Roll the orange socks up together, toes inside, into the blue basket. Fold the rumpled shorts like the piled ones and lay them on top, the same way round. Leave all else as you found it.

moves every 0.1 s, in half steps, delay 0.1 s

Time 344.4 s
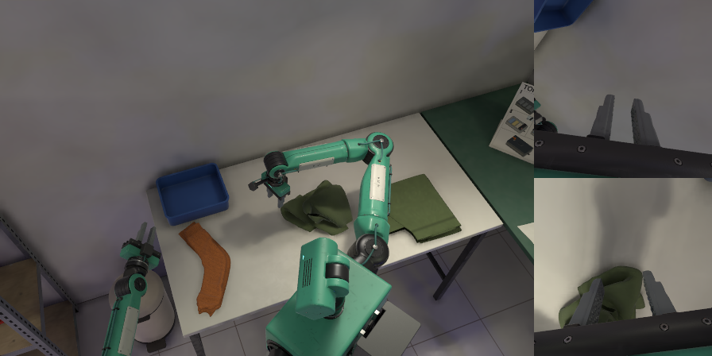C553 R503875503500600499437501578049e592827526 L396827447502504600419441504022e402824299

L437458466522478442500e506512479
L444462468521482448500e506508482
L449468470521486453500e505504485
L455472472519488460500e504508489
L462476474517490467500e504506489
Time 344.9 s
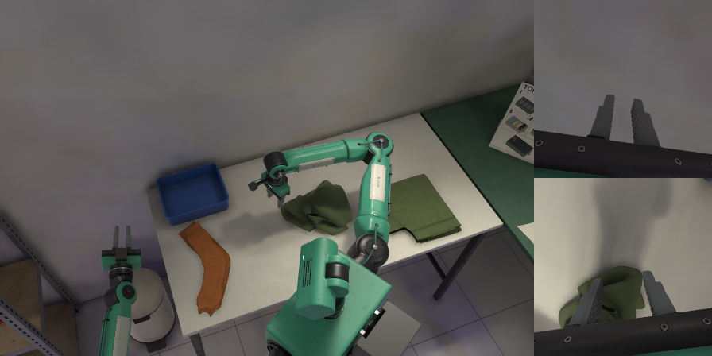C553 R503875503500600499437501578049e592827526 L382818440485490598403483483022e403825294

L471482478514492473500e502508493
L480484483510494481500e502502496
L487490488507496486500
L494492492505498493500
hold
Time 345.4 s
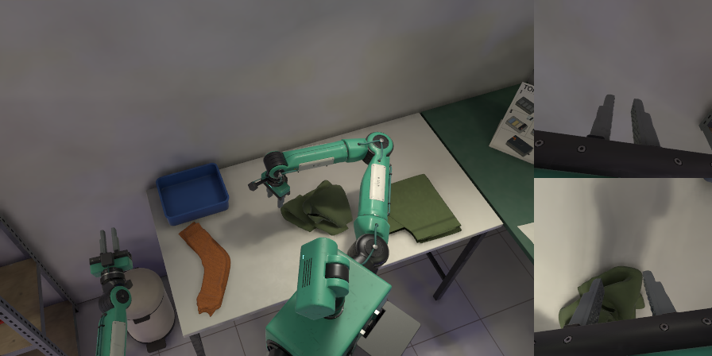C553 R503875503500600499437501578049e592827526 L374814435475484595403508476022e404826291

hold
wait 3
L504496499
hold
hold
hold
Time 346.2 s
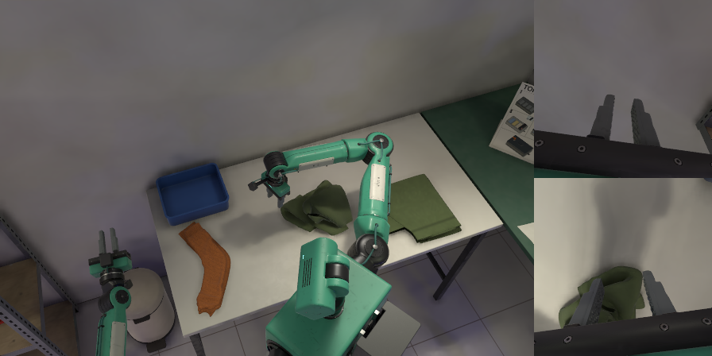C553 R503875503500600499437501578049e592827526 L374813434475483595403509476022e404826291

R489498481500504500495
R473500462500510500500
R455500438502516499495
R444502422502520499500
R439504413500522500495e401478500
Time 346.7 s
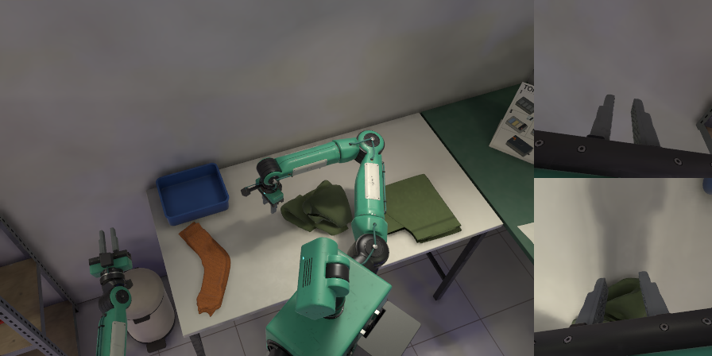C553 R494875492501600500446501584039e579825527 L374813434475483595403509476022e404826291

R439506413501522502500e400480496
R440506414501522502500e394488490
R440510414500524500500e392492484
R438512414498524501500e391494477
R439514416498524501500e394494471
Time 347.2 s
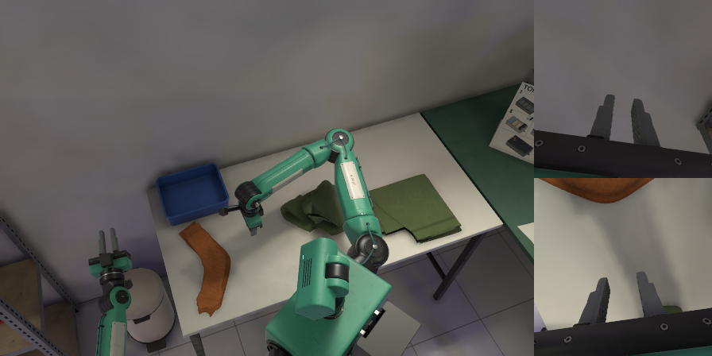C553 R477878469501600500465500593034e552821524 L374814434475483595403509476022e404826291

R439516416500526500500
R440518417501526502500
R442522416501526502500
R443524417500528503500
R441528419498528501500
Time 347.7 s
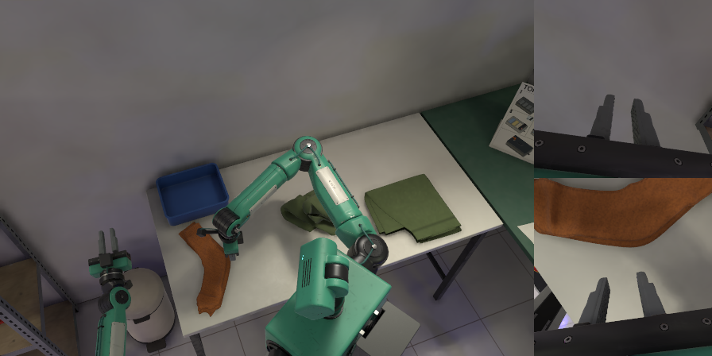C553 R460883447501600500488500599034e525821513 L374814434475483595403509476022e404826291

R441530419498528501500e412510443
R443536420501528502500
R445542423501528502500
R452556431498524501500
R461566441498518501500
